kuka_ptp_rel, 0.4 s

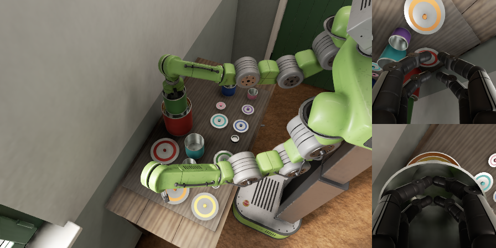R joints -28 53 31 27 40 -137 -143, 649 44 255, 12 -16 -98, -78 -62 1, 0, tips 18 -8 145, 18 5 144, -18 6 144, -18 -10 145. L joints 38 6 77 35 141 152 -49, 521 421 245, 25 -28 -93, 75 67 0, 8, tips 18 12 146, 18 -12 147, -18 -11 146, -18 11 146. Torso joints 784. Base. Camera 231 668 1167, 28 -46 -84, -90 -43 -6

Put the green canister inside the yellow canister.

R: PTP_REL {A1 0.01, A2 -2.57, A3 -5.53, A4 3.29, A5 -5.32, A6 8.28, A7 -4.57}
R: GRIP(68.8)
L: GRIP(8.3)
